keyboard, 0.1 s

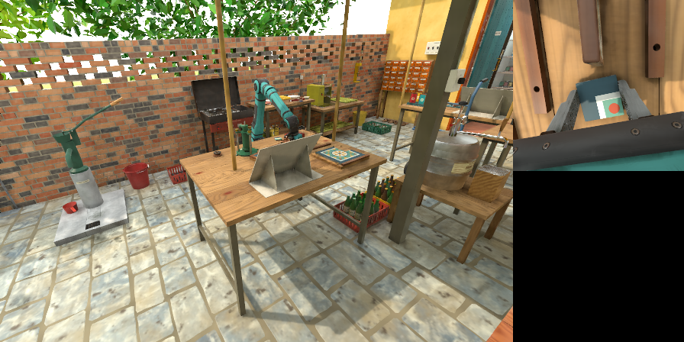R 286 679 1723, 24 95 20, 62 1 -78, 57. Base. Camera 697, -2 45 89, 100 5 0

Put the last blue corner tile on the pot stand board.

> r10 x9
